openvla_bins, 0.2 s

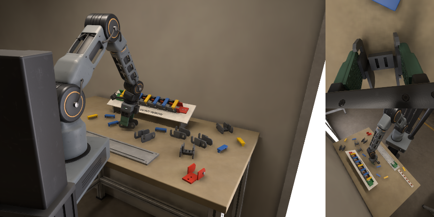R -181 61 1184, -23 90 37, 25 -31 92, 55. Base. Camera 489, 3 -95 -33

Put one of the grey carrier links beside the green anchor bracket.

113 120 117 132 82 112 123 128 128 128
